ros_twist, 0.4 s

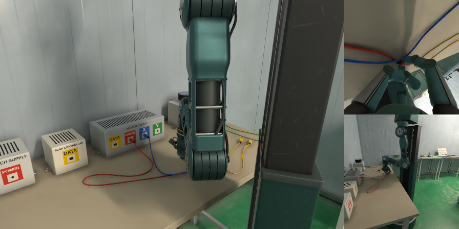R 99 -207 840, -45 -26 -85, -74 -42 52, 21, tips 0 29 104, 13 7 150, -10 6 149. Base. Camera -23 573 1324, 28 -90 -33, -95 -30 0

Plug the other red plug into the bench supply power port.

twist: {linear: {x: 0.094, y: 0.032, z: 0.182}, angular: {x: -0.42, y: -0.06, z: 0.45}}
gripper: {position: 0.006}
thumb: {thumb_x: 0.000, thumb_y: 0.000, thumb_z: 0.000}
index: {index_x: 0.000, index_y: 0.000, index_z: 0.000}
middle: {middle_x: 0.000, middle_y: 0.000, middle_z: 0.000}
cmd_vel: {linear: {x: 0.000, y: 0.000}, angular: {z: 0.000}}
